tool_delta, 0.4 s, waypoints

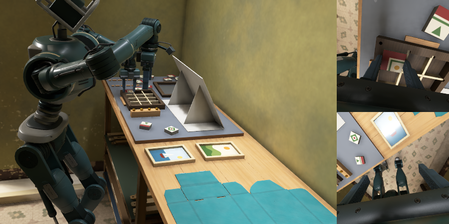R -48 414 1291, 0 100 0, -5 0 -100, 110. L -172 669 1900, 0 100 0, 95 0 30, 47. Base. Camera 1590, 3 38 92, 100 -8 0

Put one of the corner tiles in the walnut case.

R500500500 L500500502500500500512 B500500500
